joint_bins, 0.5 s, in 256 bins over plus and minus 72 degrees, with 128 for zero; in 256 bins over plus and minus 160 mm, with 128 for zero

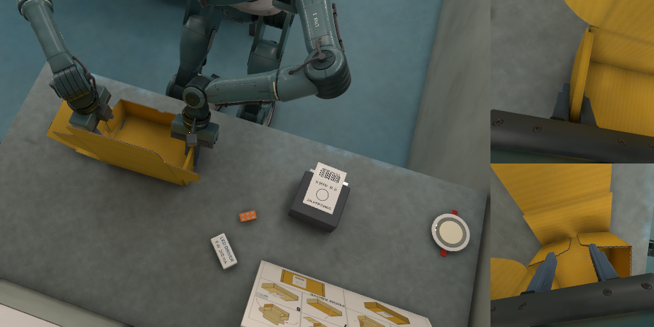R joints 101 24 -102 77 -78 84 -45, 538 -115 87, 1 1 -100, -99 -10 -1, 52. L joints 105 30 -118 109 -118 66 -86, 517 121 30, 51 6 -86, 11 -99 0, 9. Torso joints 287. Base. Camera 802 394 1080, -30 -13 -95, -39 92 0

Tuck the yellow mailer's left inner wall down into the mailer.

128 128 128 128 128 128 128 121 127 128 128 128 127 127 128 20 128 128 128 128
